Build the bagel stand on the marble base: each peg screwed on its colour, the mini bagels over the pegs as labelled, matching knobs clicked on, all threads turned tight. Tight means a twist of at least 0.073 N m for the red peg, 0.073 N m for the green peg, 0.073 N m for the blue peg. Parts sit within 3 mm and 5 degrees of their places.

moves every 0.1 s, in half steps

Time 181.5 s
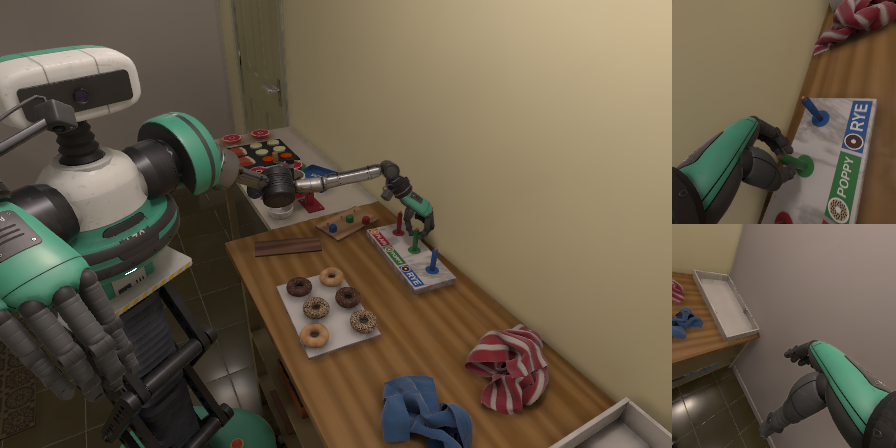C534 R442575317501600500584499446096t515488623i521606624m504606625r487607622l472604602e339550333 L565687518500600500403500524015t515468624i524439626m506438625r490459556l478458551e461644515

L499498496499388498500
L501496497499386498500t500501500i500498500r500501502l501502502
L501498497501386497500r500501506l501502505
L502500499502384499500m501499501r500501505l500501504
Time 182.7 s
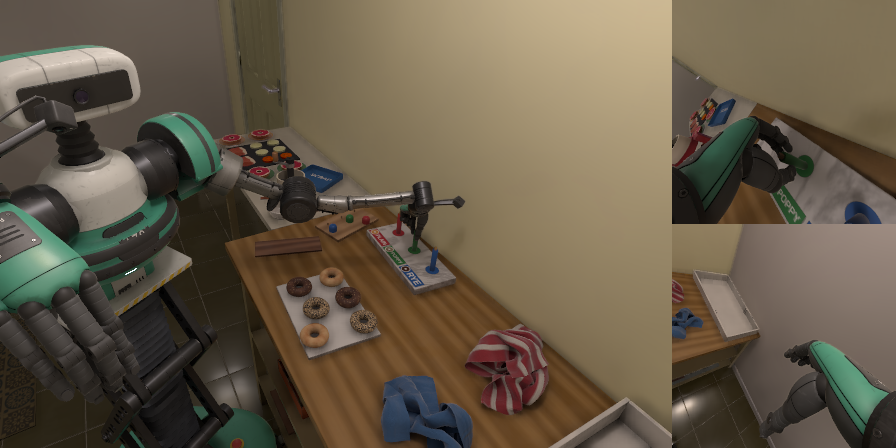C534 R442575317501600500584499446096t515488623i521606624m504606625r487607622l472604602e339550333 L565687518500600500495500400019t515470624i524436626m507436626r490459566l478460558e478638488

Ll501500501
hold
Lt500495500i500506500m500506499
hold
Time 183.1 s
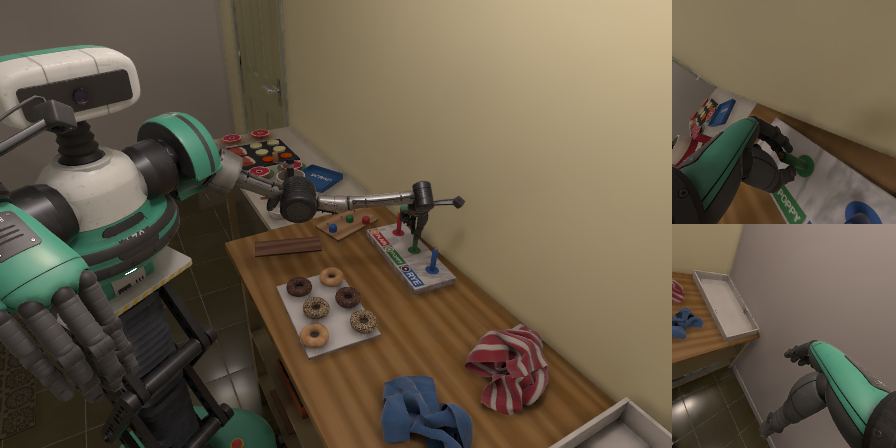C534 R442575317501600500584499446096t515488623i521606624m504606625r487607622l472604602e339550333 L565687518500600500495500400015t515469624i524438626m507439625r490459566l479460559e478638488

L500498500500502500500i500506500m500506500
Lt500496500i499501499m499500500
L499500498500516500500t500497499i499504499m500502499
L499500498500542500500t501490497i498507498m500505497r500500498l500500498
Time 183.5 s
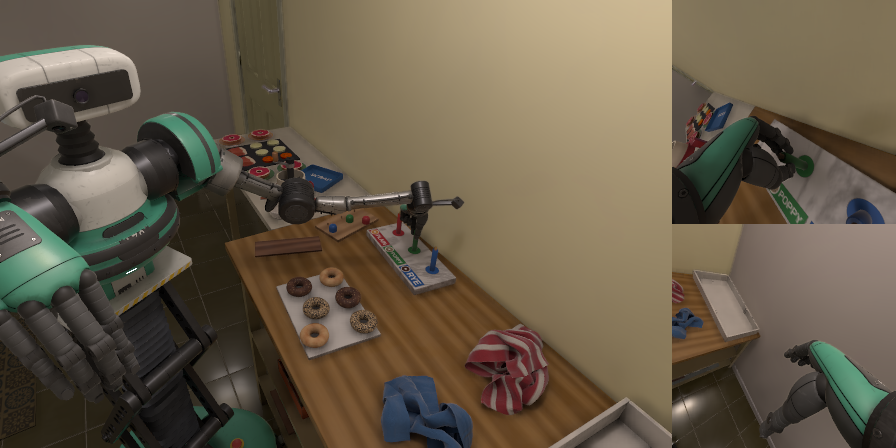C534 R442575317501600500584499446096t515488623i521606624m504606625r487607622l472604602e339550333 L565687518500600500486500401010t515465624i524440626m506441625r490459566l479460559e477640489

L500500500500570500500t501484494i498511497m500509496r500500497
L500498500501592502500t501483494i498512496m499510496l501500497
L500498500501604502500t501482494i498512496m499510496r500500497
L500498500500608500500r500500497l501499498
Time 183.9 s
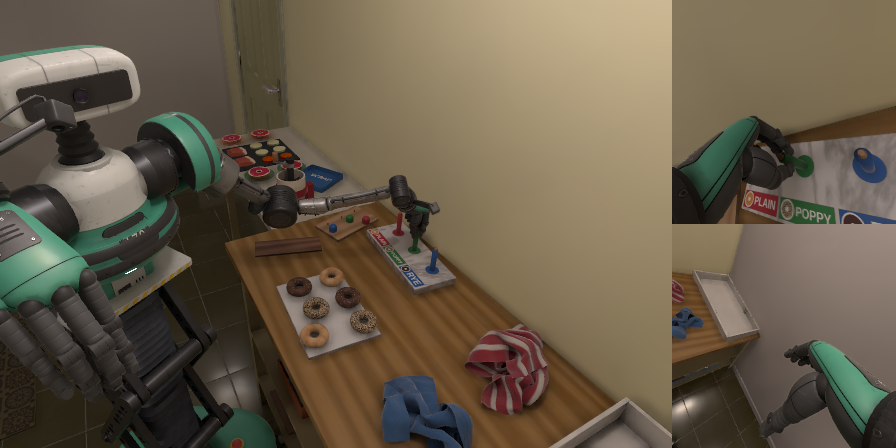C534 R442575318501600500584499446096t515488623i521606624m504606625r487607622l472604602e339550333 L565687518500600501428500431007t515464624i524443626m506442625r490460562l479460556e464651500

L500498500500608500500t502482493i498510496l500500498
L500498500501608502500r500500497l500500498
L500498500499608503500
L500498500499608503500r500499497l500499498
